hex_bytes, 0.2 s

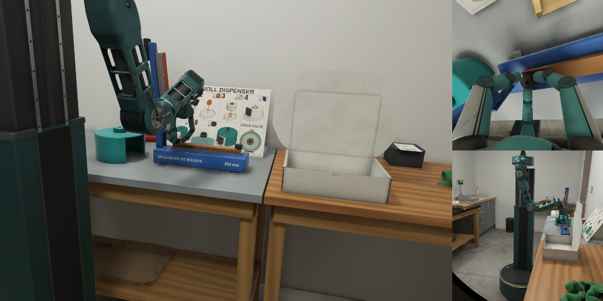R -167 277 1184, -12 97 22, 48 25 -84, 25, tips 0 -21 151, 18 10 152, -19 11 152. Base. Camera 373, 1 26 97, 100 -4 0

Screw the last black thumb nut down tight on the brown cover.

800800800800800800C388007BF80284A81F8017BF82E803800800800
